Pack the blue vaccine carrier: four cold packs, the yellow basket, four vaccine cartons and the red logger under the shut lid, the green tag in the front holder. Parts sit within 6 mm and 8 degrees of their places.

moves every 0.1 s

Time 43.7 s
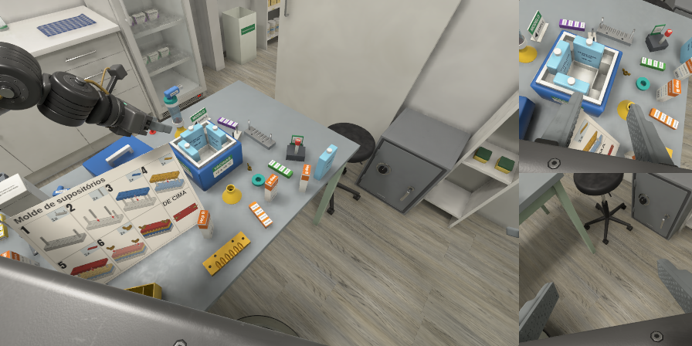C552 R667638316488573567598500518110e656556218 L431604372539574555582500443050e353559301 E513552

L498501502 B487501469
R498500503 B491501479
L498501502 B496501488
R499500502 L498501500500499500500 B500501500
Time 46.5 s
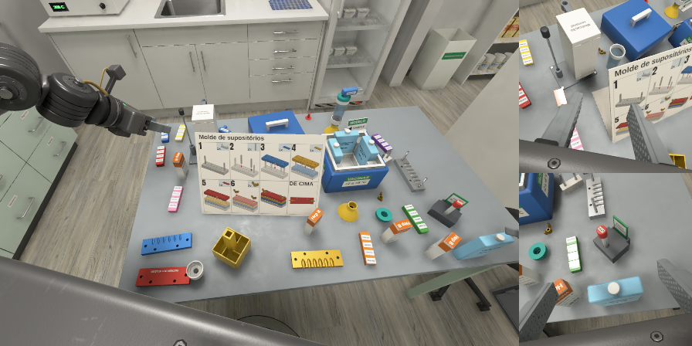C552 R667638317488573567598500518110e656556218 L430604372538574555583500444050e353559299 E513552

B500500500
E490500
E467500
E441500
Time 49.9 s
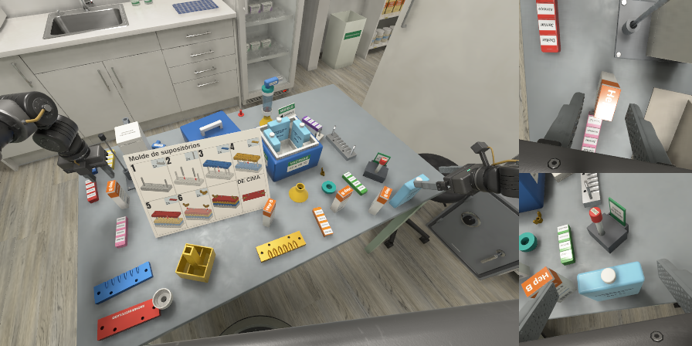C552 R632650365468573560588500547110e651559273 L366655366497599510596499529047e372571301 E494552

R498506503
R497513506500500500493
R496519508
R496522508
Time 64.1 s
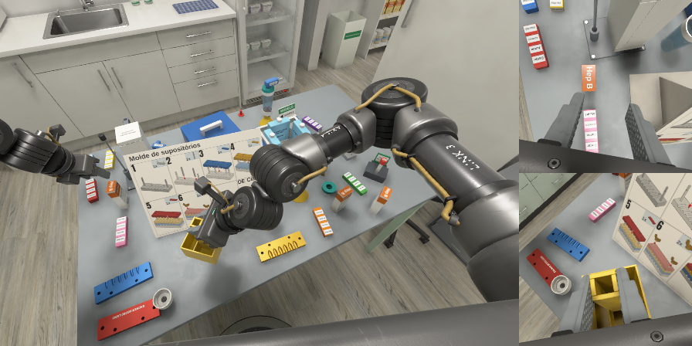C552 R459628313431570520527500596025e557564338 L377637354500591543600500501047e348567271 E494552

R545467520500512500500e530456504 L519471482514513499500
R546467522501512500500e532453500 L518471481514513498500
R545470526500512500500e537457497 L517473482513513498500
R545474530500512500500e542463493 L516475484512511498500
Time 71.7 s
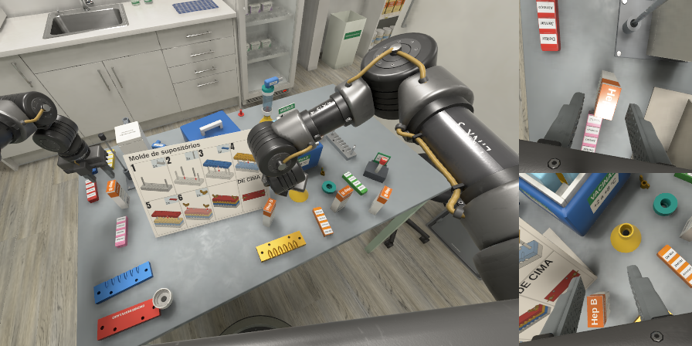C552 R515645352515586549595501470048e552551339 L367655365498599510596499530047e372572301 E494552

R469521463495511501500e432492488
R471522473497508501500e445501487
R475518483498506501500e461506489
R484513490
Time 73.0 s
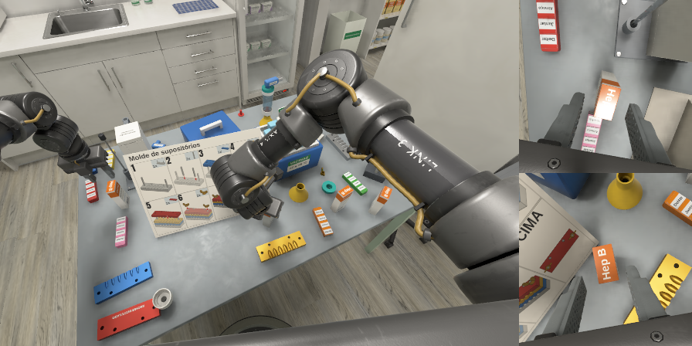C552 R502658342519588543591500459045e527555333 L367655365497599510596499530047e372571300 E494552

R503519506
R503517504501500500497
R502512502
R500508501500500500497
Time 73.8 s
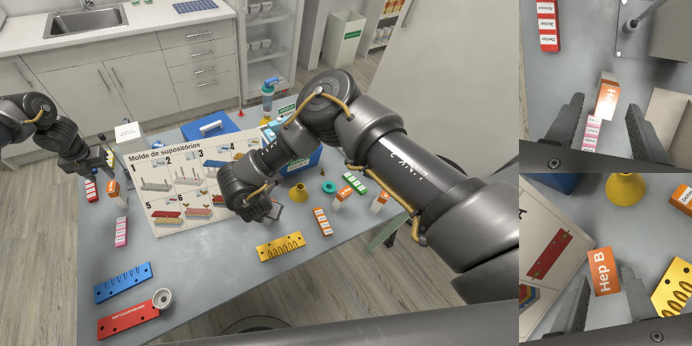C552 R503666344520588543591500458036e528561332 L367655365497599510596499530047e372571300 E494552

hold
R500500500500500500497
hold
R500500500500500500497
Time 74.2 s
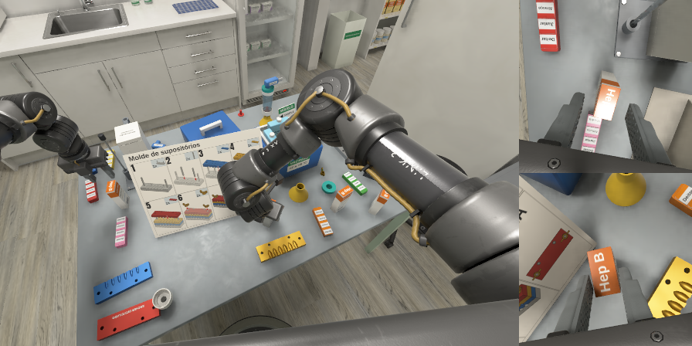C552 R503666344519588543591500458030e528561332 L367655365497599510596499530047e371571300 E494552

hold
R501500500500500500497
hold
hold
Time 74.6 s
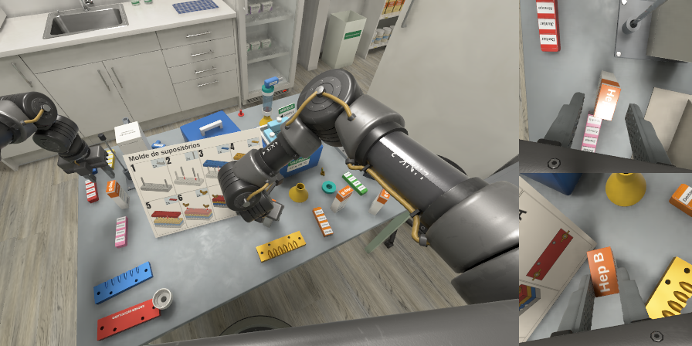C552 R504666344519588543591500458026e528561333 L367655365497599510596499530047e372571300 E494552

hold
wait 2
R500492500
R500482500
R500467501
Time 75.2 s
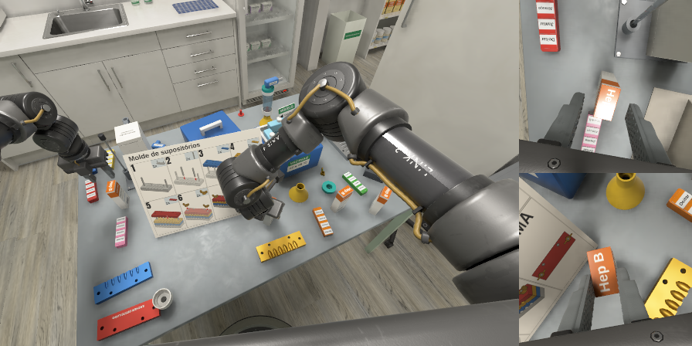C552 R503661344519588543591500458026e528559333 L367655365497599510596499530047e371571300 E494552

R500456501500499500500e504461503 Le500500499
R501447504500497500500e505451501
R501445506500495500500e507441498
R501444509500492500500e512441496
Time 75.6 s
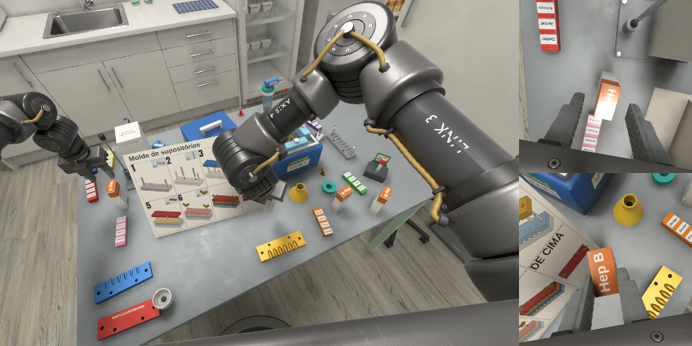C552 R504640346517588544593501463026e531540333 L367655365497599510596499530047e372572300 E494552

R502444512500489500500e520446495
R504447517500486500500e531454496
R505450523500484500500e538459496
R507457532500482500500e546473499
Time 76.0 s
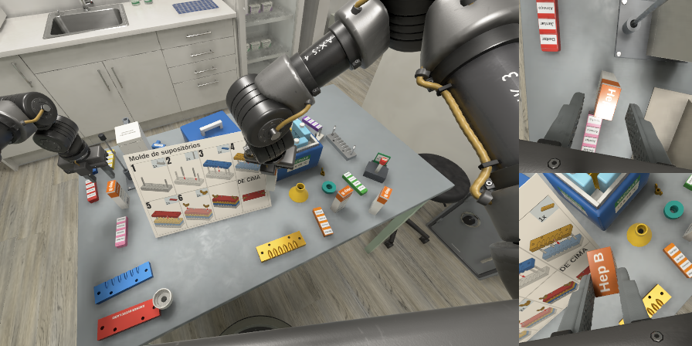C552 R505618354507588546599500483026e542519332 L367655365497599510596499530047e372572300 E494552

R509464541500481500500e551484501
R511475548500481500500
R512484552500482500500
R513492554500483500500
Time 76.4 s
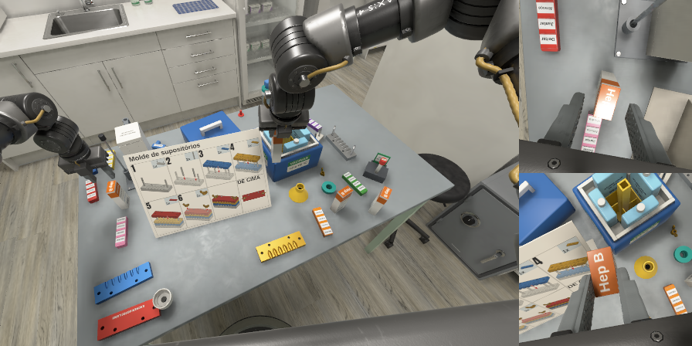C552 R509609374495588546600500509026e562516332 L367656365497599510596499530047e371572300 E494552

R513497554500484500500
R513503554501484500500e519514503
R513507554501485500500
R512512553501486500500
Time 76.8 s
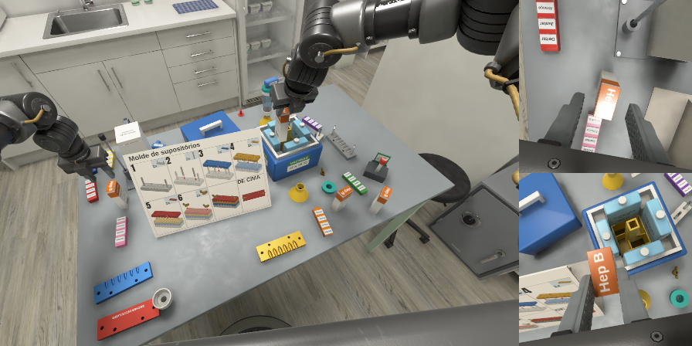C552 R514610396485588544595500531026e571521334 L367655365497599510596500530047e371571300 E494552

R511516550500488500500
R510521543500491500500
R508523535501493500500
R505520522
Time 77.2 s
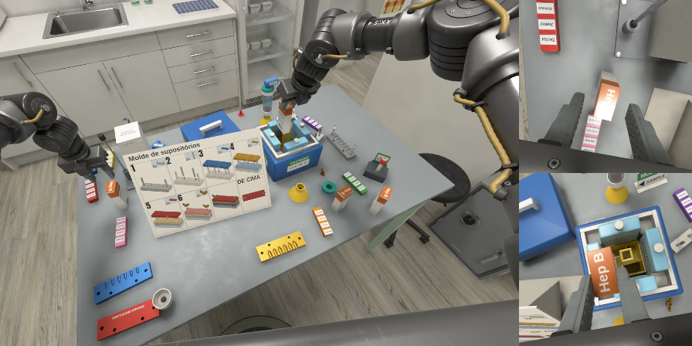C552 R518618413480588542591500542026e568532337 L367655365497599510596500530047e371571300 E494552

R502514513
R501507505
R500503501500500500500
hold
R500500499
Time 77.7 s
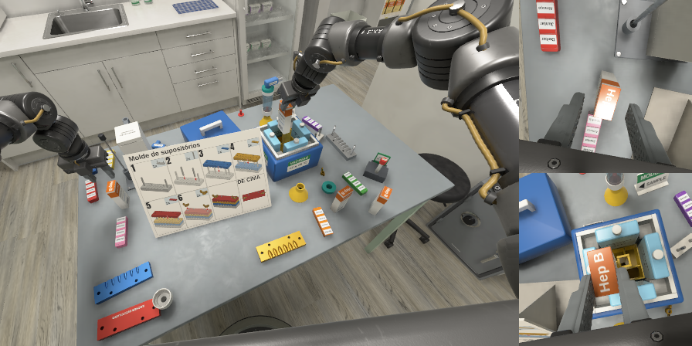C552 R519621415480588542590500543026e566536338 L367655365497599510596499530047e371571300 E494552

hold
R500501500
R500504501
R500509501
R500512500501500500500
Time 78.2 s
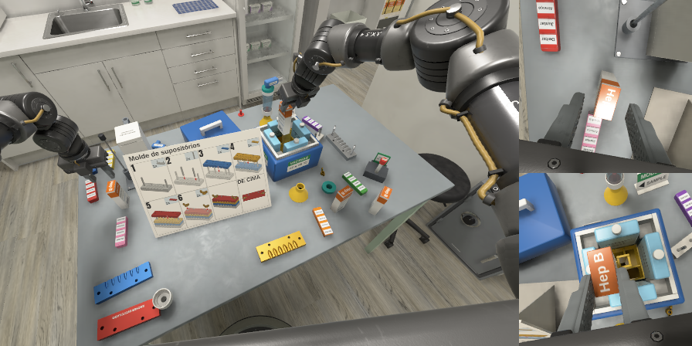C552 R519622416480588542590500543026e565537338 L367655365497599510596499530047e372571300 E494552

R500516500e503517502
R501521500e504522502
R502525501
R502527501
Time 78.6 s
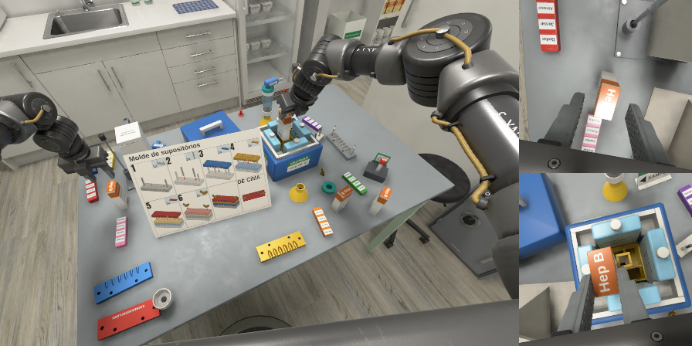C552 R519631416480588543590500543026e566545339 L367655365497599510596499530047e372572300 E494552

R501527501
R501526500
R500521500
R500517500
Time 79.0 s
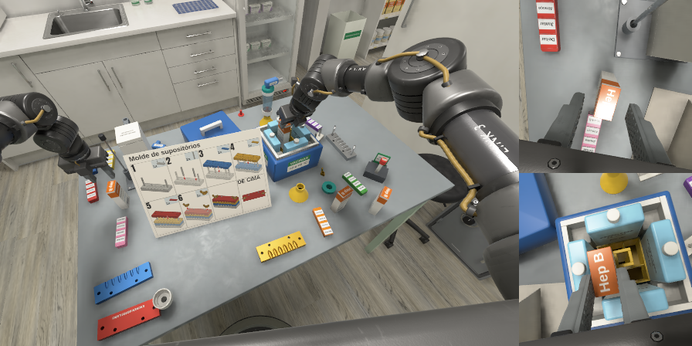C552 R519641416480588543590500543026e564553339 L367656365497599510596499530047e372572300 E494552

R500512500
R500509499
R500507498
R500507497
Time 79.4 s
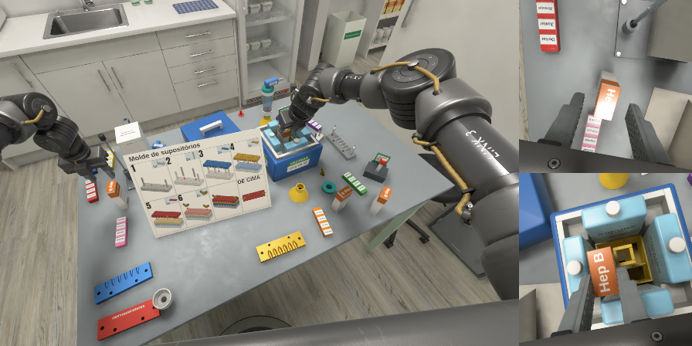C552 R519646416480588543590500543026e563556339 L367656365497599510596499530047e372572300 E494552

R500507498
R501508498
R501509500
R502511500500500501500
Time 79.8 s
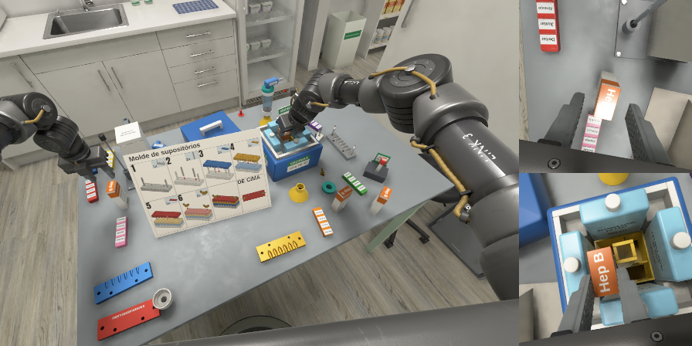C552 R519649415480588543590500543026e563559339 L367656365497599510596499530047e372572300 E494552

R501513500
R502513500
R501514500
R500514500
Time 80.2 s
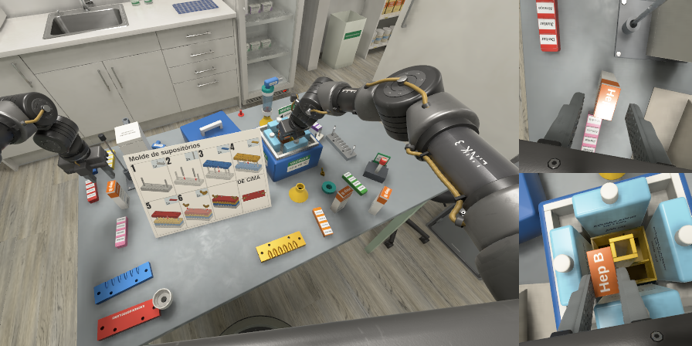C552 R520655416479588543590501543026e562563338 L367656365497599510596499530047e372572300 E494552

R500513500
R500512500
R500508500
hold
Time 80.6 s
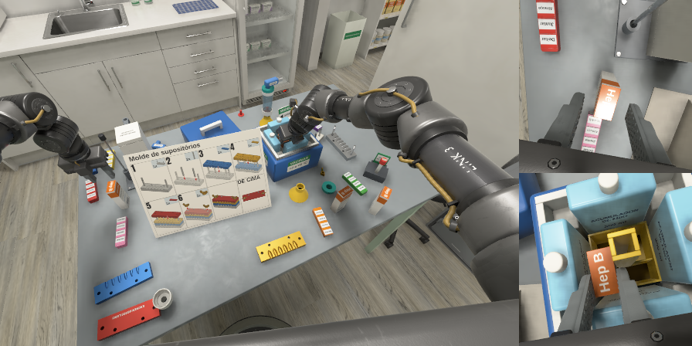C552 R520660416479588543590501543026e560567337 L367656365497599510596499530047e372572300 E494552

hold
R501501500500500500504
hold
hold
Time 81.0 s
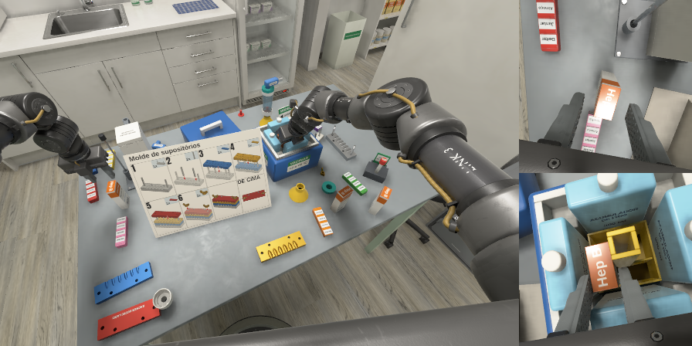C552 R520660416479588543590501543030e560568338 L367656365497599510596499530047e372572300 E494552

R500500500
R500498500
R499492500
R499485500
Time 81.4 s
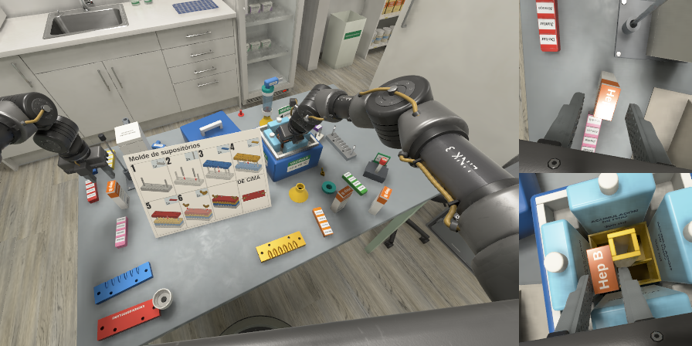C552 R520658416479588543590501543030e561567338 L367656365497599510596499530047e372572300 E494552

R500473499
R501464499
R503458497
R508459492501500500521
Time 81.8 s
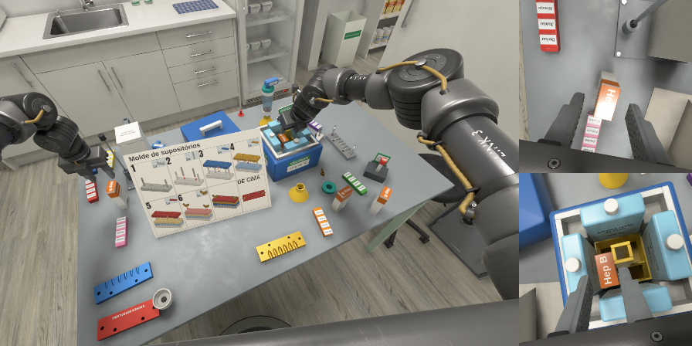C552 R521643415479588544590500543030e566556339 L367656365497599510596499530047e372572300 E494552

R518463484502499501500
R527468476502499502500 L501500499500500500497
R534473471503499502500 L502505499500501500500
R536476469503499502500 L504510499
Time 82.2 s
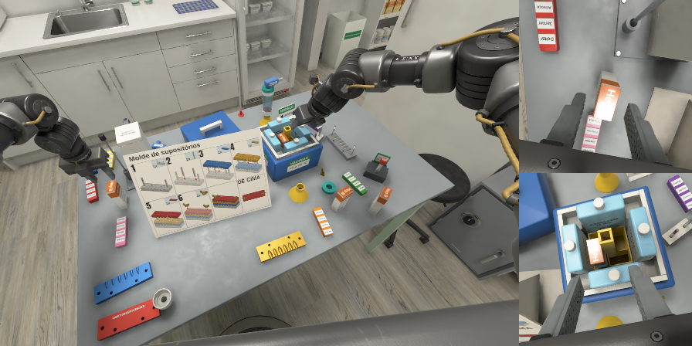C552 R532631405477585547590500544051e585544336 L367657365498599510596499529044e372572300 E494552

R535477469503499502500 L504517500500502500497
R534478469503499501500 L502520501500503501500
R530481473503499501500 L501520502500502501497
R525484477502499501500 L500517503
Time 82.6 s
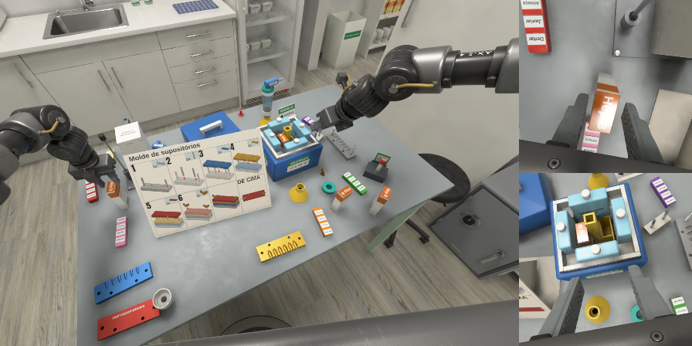C552 R545622393475582551589500545051e606537326 L368665366497599510597500526038e375576302 E494552

R518489484501500501500 L500512503501500500497
R511493491501500501500 L500508503
R505498496
hold
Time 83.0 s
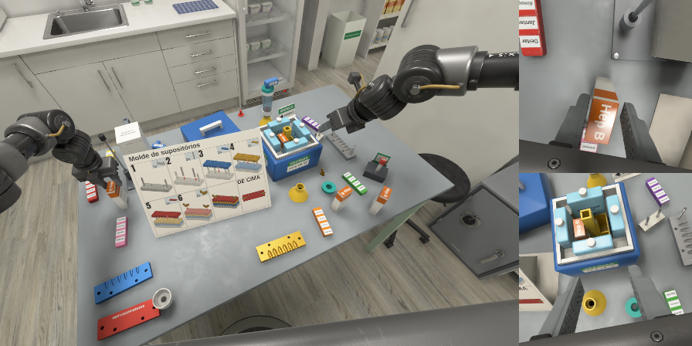C552 R549619390474581552589500545051e614536322 L368668367497599511597500526035e377578303 E494552

R500500500
L499500499500500500497
hold
L500500500500500500497
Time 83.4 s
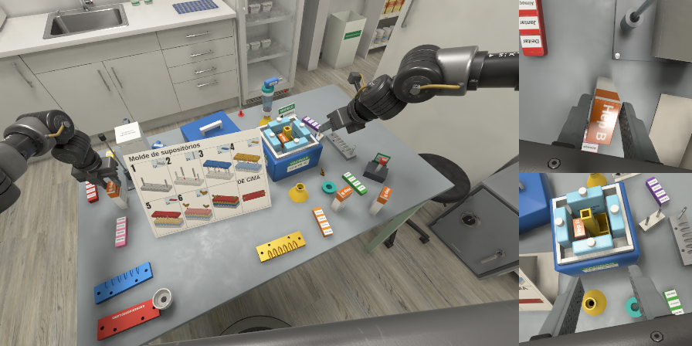C552 R549619390474581552589500545051e614536321 L368668367497599511597500526029e377578303 E494552

hold
L500499500500500500497
hold
L500500500500500500497
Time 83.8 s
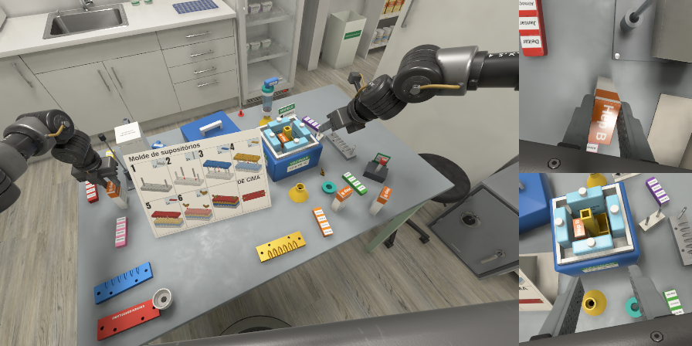C552 R549619390474581552589500545051e614536321 L368668367497599511597500526026e377578303 E494552

hold
hold
L500500500
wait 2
L500493500
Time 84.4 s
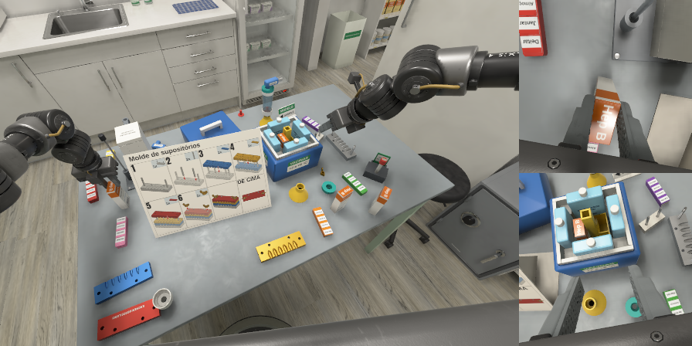C552 R549619390474581552589500545051e614536321 L368668367497599511597500526025e378578303 E494552

L500483500
L500467499
L501455498500501500500
L500447496500504500500e480468491
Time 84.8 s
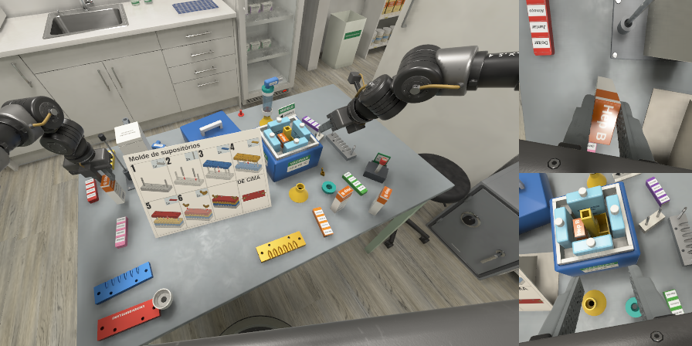C552 R549619390474581552589500545051e614536321 L368656366497599511597500526025e372572301 E494552

Re498496501 L500444493500507500500e479461490
L500445488500510500500e478457488
L501447485500513499500e479455485
R500500499 L502449481499517499500e481454483
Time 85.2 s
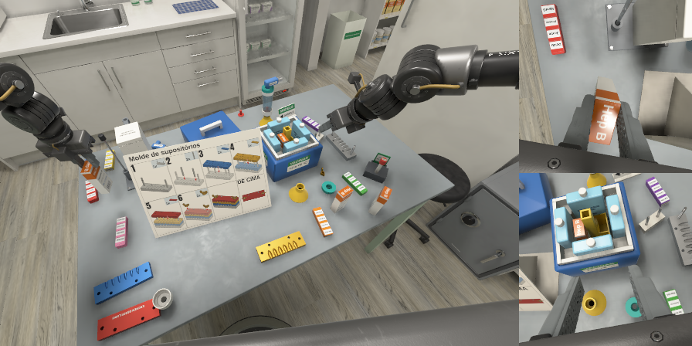C552 R549619390474581552589500545051e613535322 L368634362499599512599500512025e363555295 E494552

L503450480499519500500e484454481
L509456479500520500500e488458482
L517463479500519500500e491464483
L526469480499519500500e495468486
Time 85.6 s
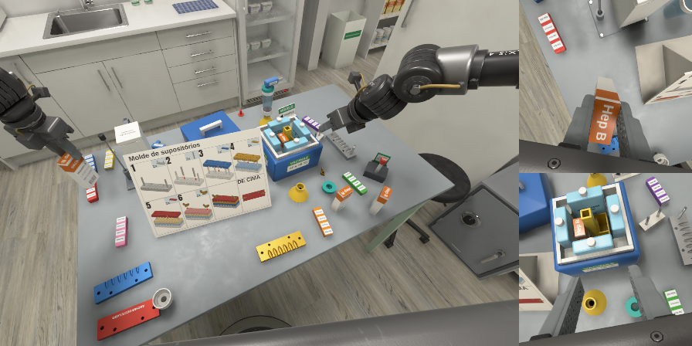C552 R549619390474581552589500545051e613535322 L372615354501599512599500485025e357538288 E494552

L533476481499519500500e500470491
L541484482499520500500e505471496
L548490482500520500500e508475500
L552495482500519499500e509485505
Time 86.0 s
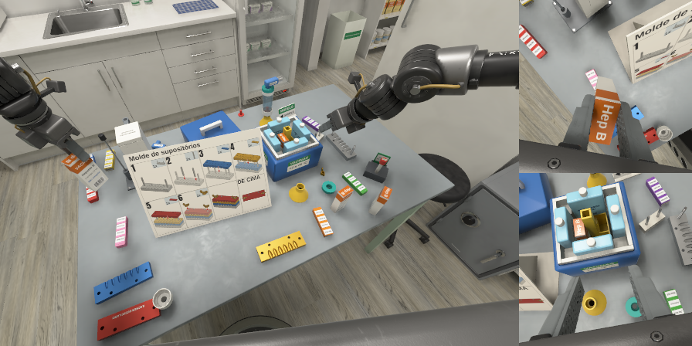C552 R549619390474581552589500545051e613535322 L388608346504599511591501459025e359526285 E494552

L554498482499518499500e511492510
L554500483499516499500e514494514
L554501483500516500500
L548500483500513500500
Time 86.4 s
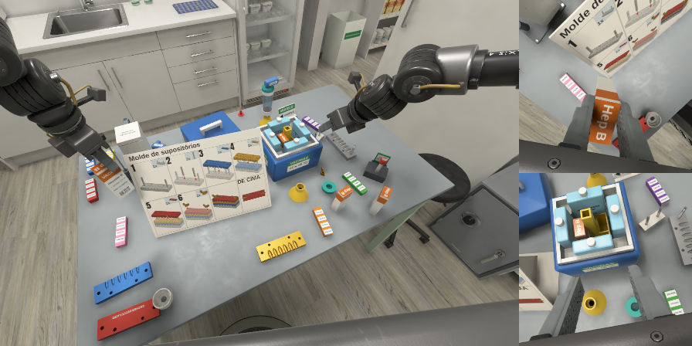C552 R549619390474581552589500545051e613535322 L410607339506599509579501438025e364523290 E494552

L541500484500509500500
L528499488500505499500
L517500492
L507500496
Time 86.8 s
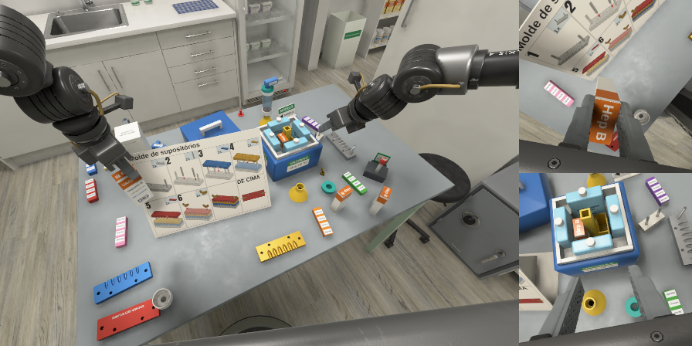C552 R549619390474581552589500545051e613535322 L422607334507599509573501431025e368522294 E494552

hold
hold
hold
hold
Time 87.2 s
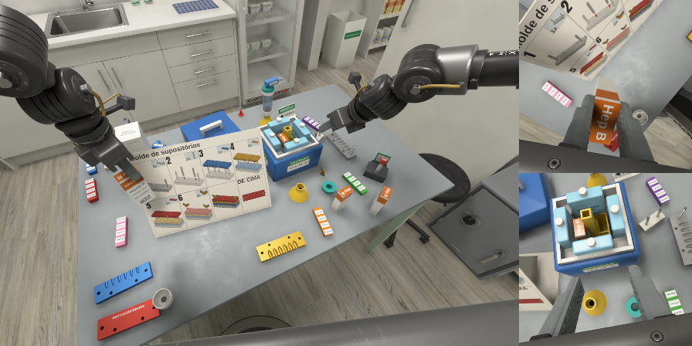C552 R549619390474581552589500545051e613535321 L423607333508599509573500431025e369522295 E494552

B500500498
B500500493
B501500486
B501500477
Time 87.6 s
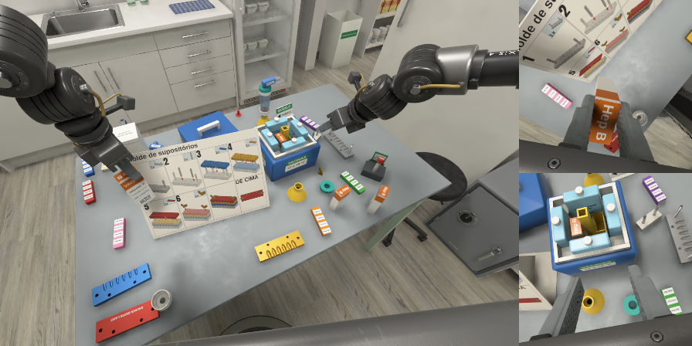C552 R549619390474581552589500545051e614535322 L423607333508599509573500431025e369522295 E494552

R502500500 B501500469
B501500462
R502500499 L502499500 B502500456
R501500499 B503500449
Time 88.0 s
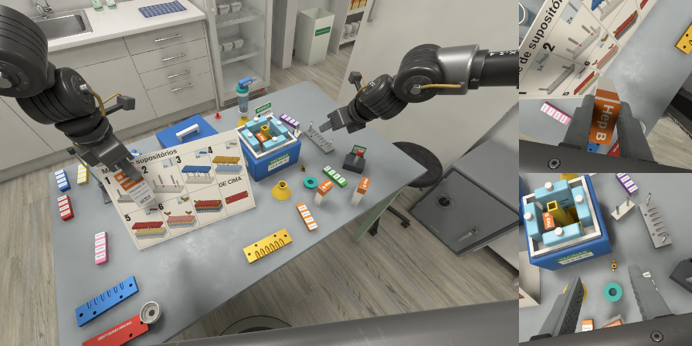C552 R549619389474581552589500545051e614535321 L423607333508599509573500431025e369522295 E494552

R501500500 L501500500 B503500443
B503500438
B502500433
B503500428
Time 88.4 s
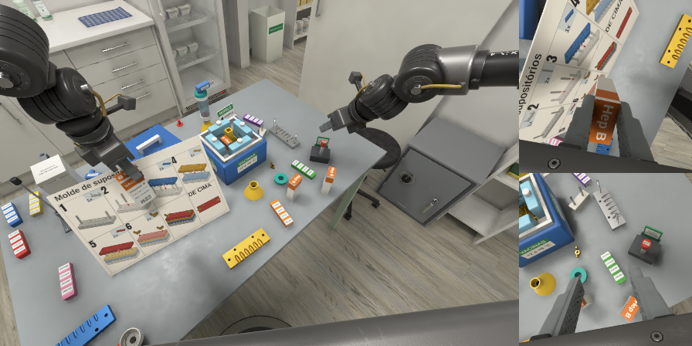C552 R550619389474581552589500545051e614535321 L423607333508599509573500431025e369522295 E494552

R502499498 L501499499500501500500 B503500424
B504500421
B503500419
L500500500 B504500415
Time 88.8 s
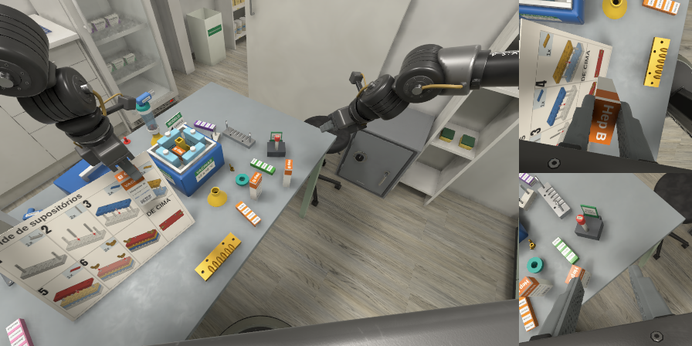C552 R550619389474581552589500545051e614535321 L423607334508599508572500431025e369522295 E494552

B504500414
L501499499 B504500413
B503500415
B503500416
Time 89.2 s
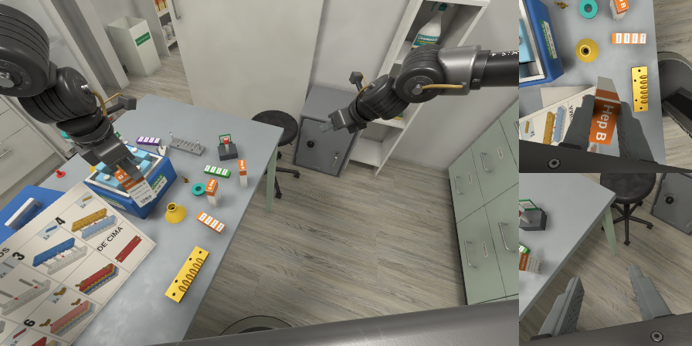C552 R550619389474581552589500545051e614535321 L423607333508599508572500431025e369522295 E494552

B504500417
B504500420
B504500421
B503500425
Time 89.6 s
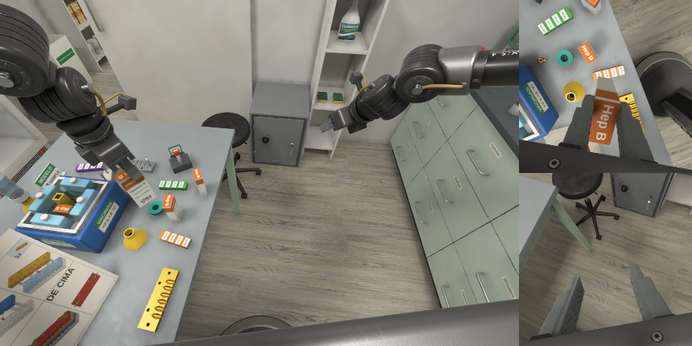C552 R550619389474581552589500545051e614535321 L423607334508599508572500431025e369522295 E494552

R500500500 B503500430
B503500435
B503500440
B502500447
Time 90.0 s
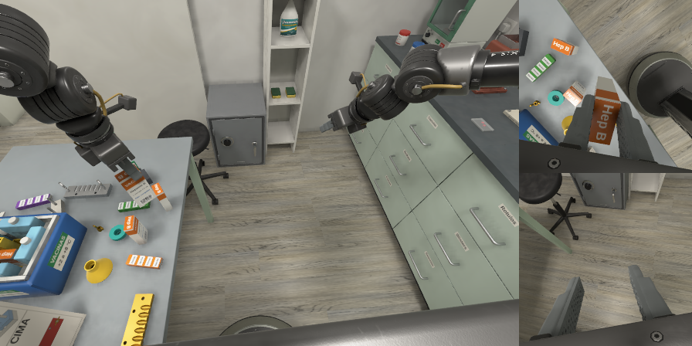C552 R550619389473581552589500545051e614535321 L423607334508599508572500431025e369522295 E494552

B502500454
L498500499 B502500460
R498500500 B502500467
R498500500 B501500474
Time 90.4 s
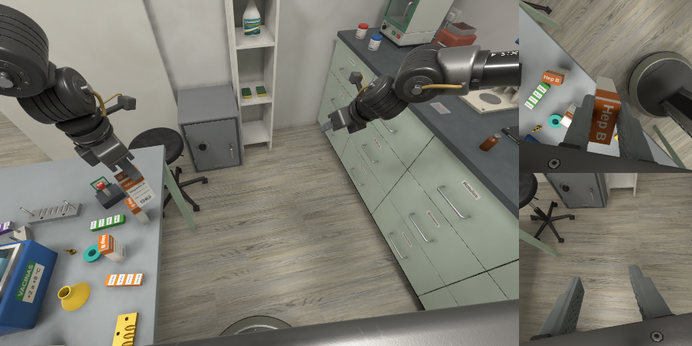C552 R549619389473581552589500545051e614535321 L423607333508599508572500431025e369522295 E494552

L499500499500499500500 B501500482
B500500489
R498499500 B501500497
B505500507
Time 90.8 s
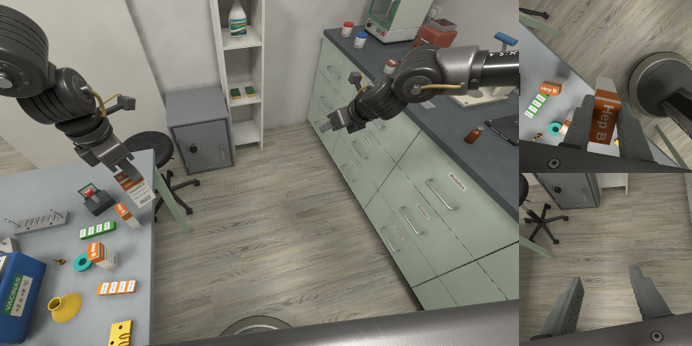C552 R549619390473581552589500545051e613535321 L423607333508599508573500431025e369522295 E494552

B511500518
B517500528
L497501503 B522501536
R498501502 L497501502 B528501545
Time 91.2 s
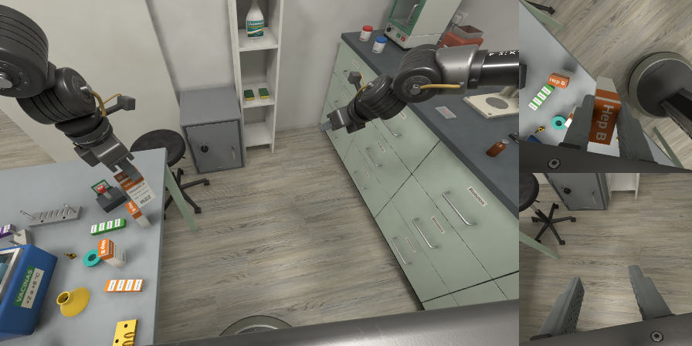C552 R549619390473581552589500545051e613535322 L423607333508599509573500431025e368522295 E494552

R497500501 B533501552
B538502559
B542502567
R498501501 B546503573
